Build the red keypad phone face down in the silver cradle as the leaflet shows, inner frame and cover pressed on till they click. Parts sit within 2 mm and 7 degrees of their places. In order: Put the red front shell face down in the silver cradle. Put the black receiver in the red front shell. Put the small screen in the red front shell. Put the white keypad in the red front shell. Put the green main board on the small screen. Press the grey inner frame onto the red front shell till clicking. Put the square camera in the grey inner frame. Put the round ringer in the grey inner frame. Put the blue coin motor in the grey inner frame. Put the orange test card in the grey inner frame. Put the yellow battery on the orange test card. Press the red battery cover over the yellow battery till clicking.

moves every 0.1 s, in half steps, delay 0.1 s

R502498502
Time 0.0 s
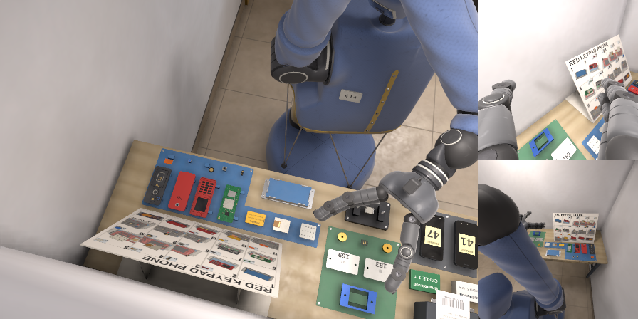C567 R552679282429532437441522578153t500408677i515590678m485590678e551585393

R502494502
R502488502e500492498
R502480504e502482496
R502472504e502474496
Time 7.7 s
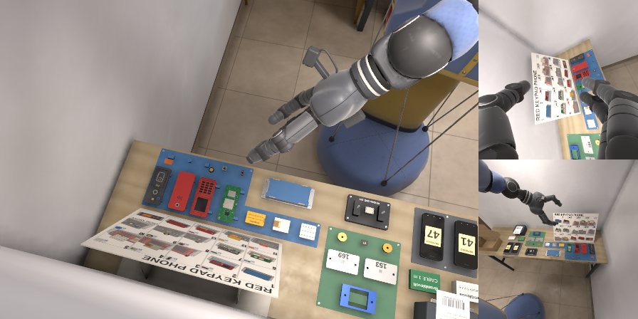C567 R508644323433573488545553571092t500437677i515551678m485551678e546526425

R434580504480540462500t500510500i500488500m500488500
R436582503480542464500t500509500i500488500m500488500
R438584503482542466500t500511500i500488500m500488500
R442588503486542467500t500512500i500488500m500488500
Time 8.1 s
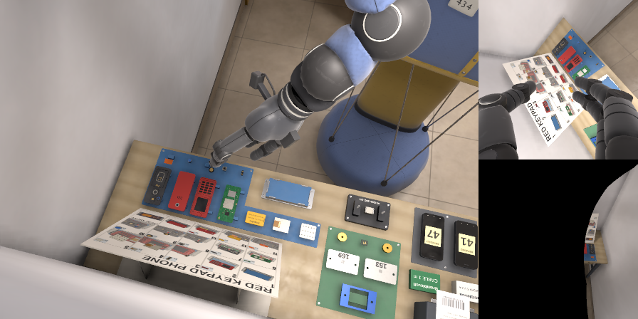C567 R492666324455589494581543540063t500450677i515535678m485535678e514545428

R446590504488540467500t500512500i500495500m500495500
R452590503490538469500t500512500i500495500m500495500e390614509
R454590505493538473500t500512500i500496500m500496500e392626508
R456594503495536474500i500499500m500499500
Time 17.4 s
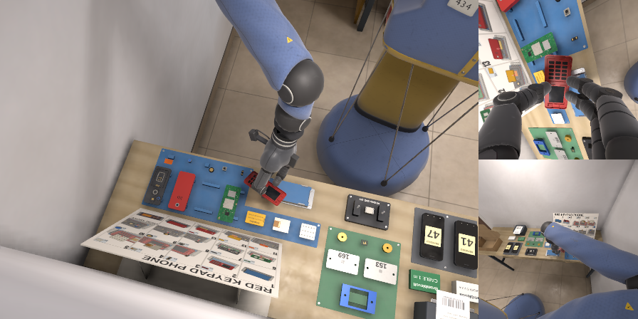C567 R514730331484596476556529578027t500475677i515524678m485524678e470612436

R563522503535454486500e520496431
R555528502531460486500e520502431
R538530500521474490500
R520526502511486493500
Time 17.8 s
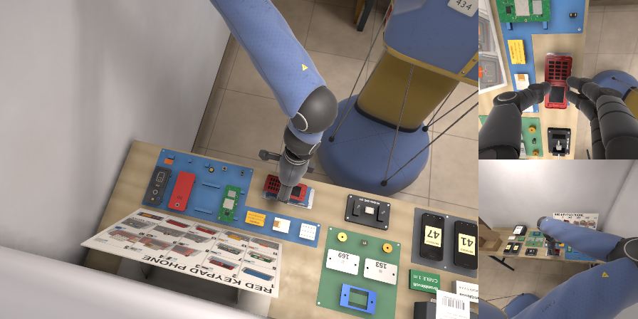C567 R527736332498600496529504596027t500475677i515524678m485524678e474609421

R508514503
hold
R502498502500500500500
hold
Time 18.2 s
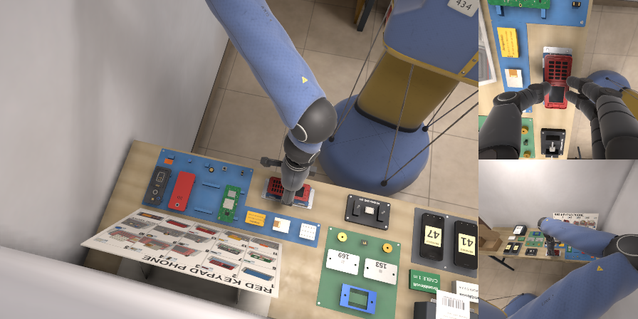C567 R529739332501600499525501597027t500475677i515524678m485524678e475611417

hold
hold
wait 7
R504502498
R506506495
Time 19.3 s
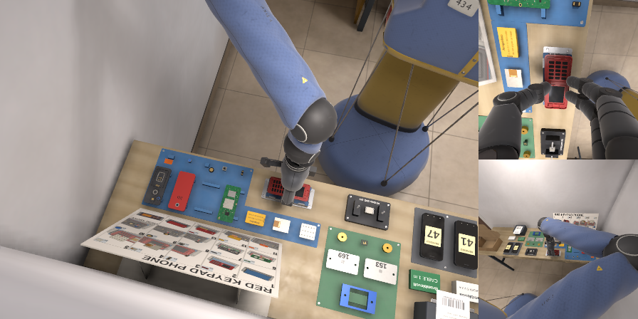C567 R529739332501600499525500597027t500475677i515524678m485524678e475611417

R506510497500500502500
R504510500
R502508502
R502504502
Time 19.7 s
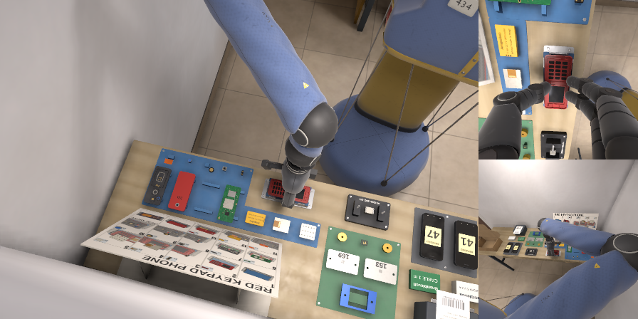C567 R529742331500600500525500597027t500475677i515524678m485524678e476612415

hold
R504498500
hold
R502498500
hold
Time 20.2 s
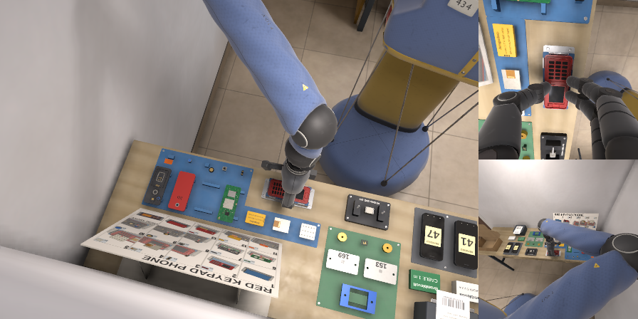C567 R529743331500600500525500597027t500475677i515524678m485524678e476613415

hold
hold
Rt500507497i500494498m500494498
Rt500503499i500497499m500497499
Rt500499500i500500499m500500499
Rt500497500i500502500m500502500
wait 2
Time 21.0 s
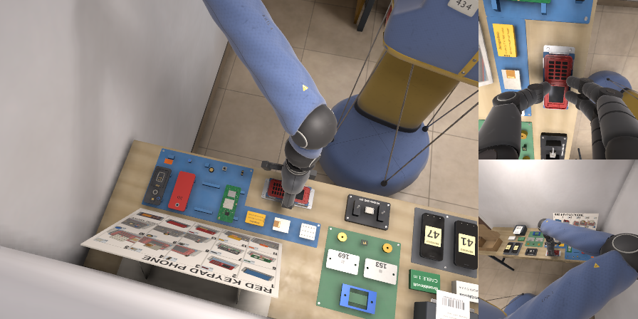C567 R529743331500600500525500597028t500475677i515524678m485524678e476613415

hold
hold
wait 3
R502484502
R502470502
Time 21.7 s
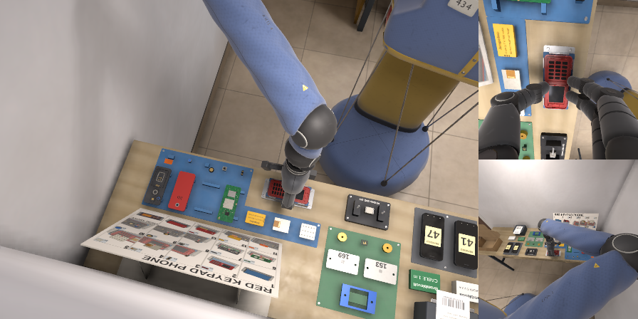C567 R529742331500600500525500597031t500472677i515526678m485526678e476613415

R504458502
R504454502e503478510
R502462500e503482508
R502474500e501490506
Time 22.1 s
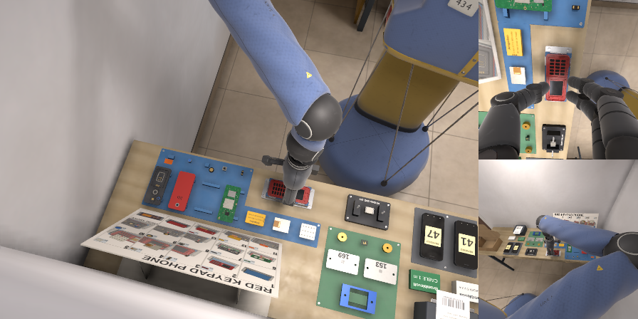C567 R529734332500600499525501597031t500472677i515526678m485526678e476609417

hold
hold
hold
hold
hold
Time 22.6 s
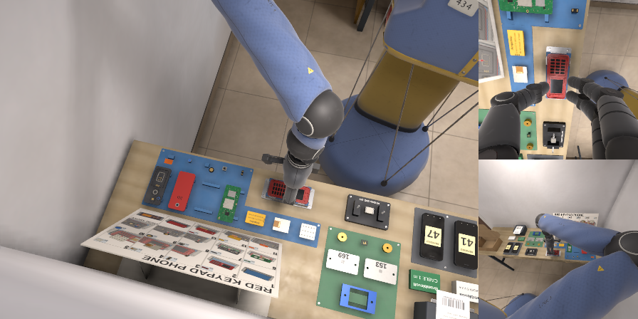C567 R529732332500600500525500597031t500472677i515526678m485526678e476607418

Rt500491503i500509503m500509503
Rt500474506i500529505m500529505
Rt500450504i500551503m500551503
Rt500449498i500552497m500552497
Rt500460494m500536495
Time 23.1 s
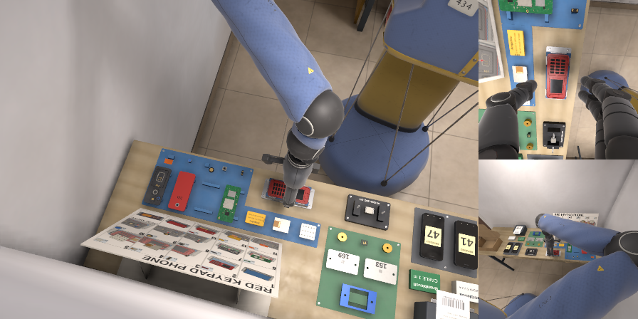C567 R529732332500600500525500597103t500437683i515562684m485563684e476607418

Rt500480494i500519495m500519495
hold
hold
R502490502t500504500i500496500m500497500
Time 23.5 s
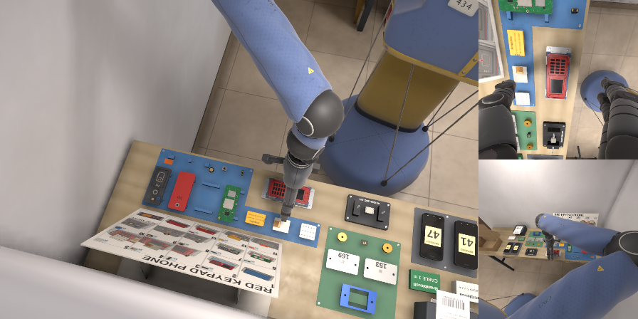C567 R529732332500600500525501597153t500408677i515589678m485589678e476607418

R500484502t500512500i500488500m500489500
R498482502498500502500t500512500m500489500
R494480505494502503500t500510499i500490499m500490499
R489478507492502503500t500507499i500490499m500490499
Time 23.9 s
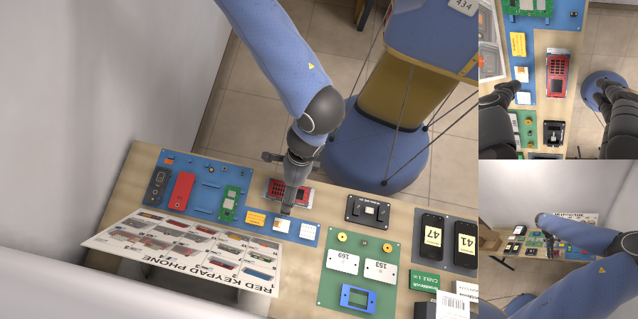C567 R528730332499600499525502597136t500420677i515578678m485579679e476606419

R485478512491502505500t500506500i500489500m500489500
R480482514487502508500t500506500i500488500m500488500
R474484515485504510500t500507500i500487500m500488500
R470488518487504510500t500507500i500488500m500489500
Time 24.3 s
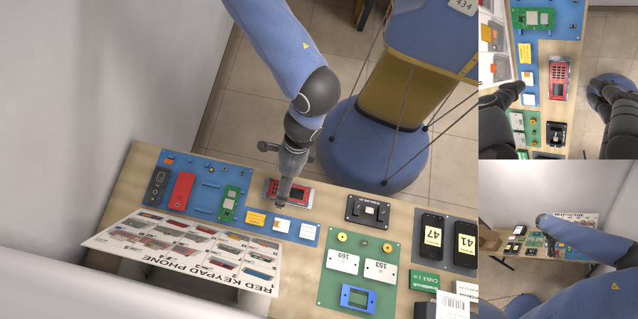C567 R524726334495599490526511596115t500428677i515565678m485565678e474606427

R468492518489504509500t500508500i500488500m500488500e486506550
R468496518491504507500t500508500i500488500m500488500e487508548
R468498518493504505500t500509500i500488496m500488498e487512546
R466502518496504504500t500509500i500488490m500488492
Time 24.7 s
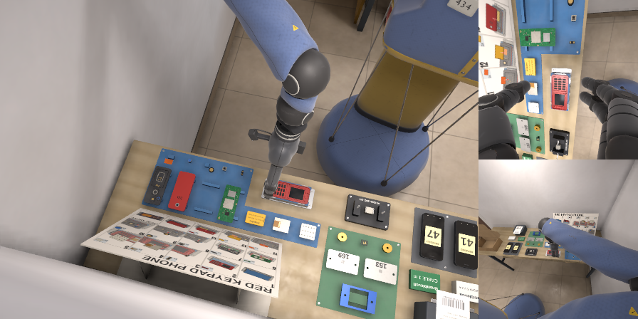C567 R516725337489598482528520594091t500437677i515550678m485551678e471606437

R466506518500504502500t500510500i500487484m500488487
R468508516504506498500t500509500i500488486m500488485
R470510516507504495500t500511495i500489491m500489489
R469514514509504495500t500512489i500490497m500490494
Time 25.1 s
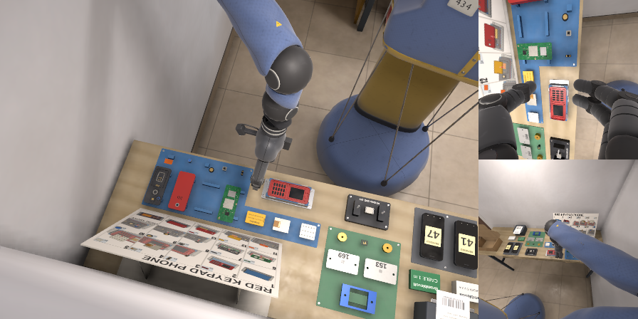C567 R508727341489598484532519593063t500449677i515533662m485535664e469609444

R471518511509504495500t500512485i500488499m500491498
R473522513511504493500t500512486i500488500m500487499
R475524513511502493500t500510492i500495500m500490500
R479528510509502493500t500508496i500496500m500495500e498512496
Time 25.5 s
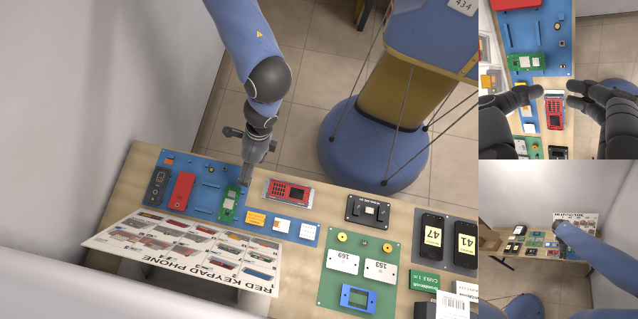C567 R502732344494599492535510593034t500465660i515520660m485522660e468612446

R485528508507502493500t500506499m500497500
R489526505506502495500t500505500
R492526503504502498500t500508500
R496524502502500498500
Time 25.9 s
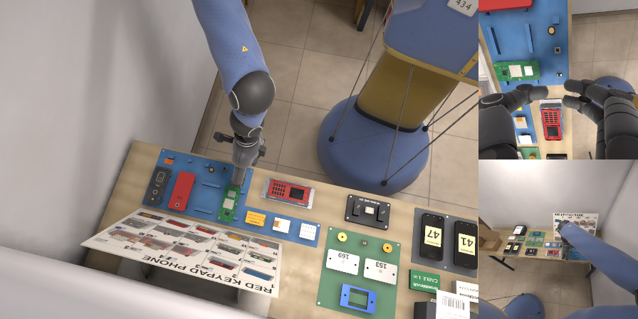C567 R498738346498600497537503593023t500473658i515518660m485518660e467615445

R498520502502500498500t500506500
R500514502t500499500
R502510502t500502499i500497499m500497499
R502508502t500502500i500499500m500500501
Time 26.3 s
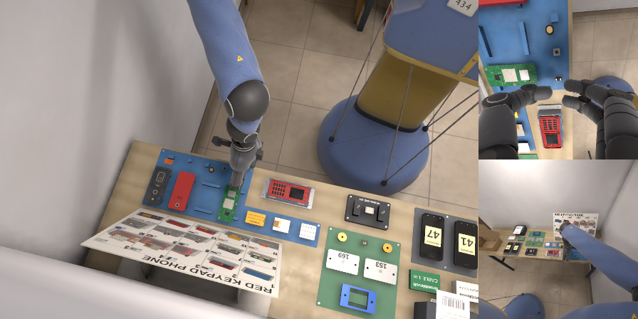C567 R497743346500600498537502593018t500478658i515518660m485518660e467618443

R502504502t500504499i500498499m500498499
R502500500t500502501i500501501m500501501
Rm500501500
hold
Ri500501500
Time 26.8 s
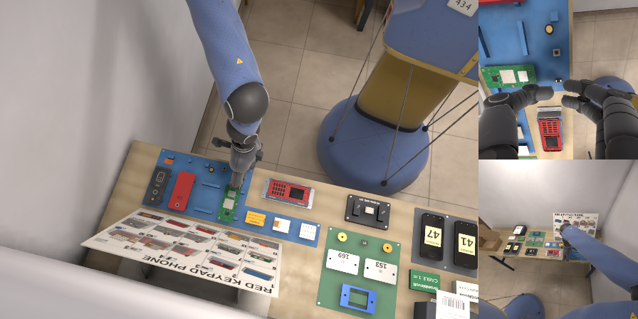C567 R497745346500600498537502593014t500481659i515517660m485517660e467618443

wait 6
R502506502
R502514502
R502516502
R502512500
